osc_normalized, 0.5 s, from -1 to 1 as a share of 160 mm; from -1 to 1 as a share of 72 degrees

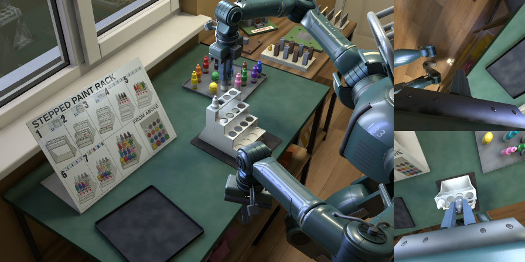R 455 -306 991, 1 0 -100, -65 -76 -1, 17. L 429 163 883, 0 0 -100, 96 -27 0, 0. Base. Camera 564 838 1766, -1 -75 -66, -100 2 0

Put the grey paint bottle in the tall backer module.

[0.035, 0.148, -0.025, 0.003, 0.002, -0.001, 0.99, 0.000, 0.000, 0.000, 0.000, 0.000, 0.000, 1.00, 0.000, 0.000, 0.000]
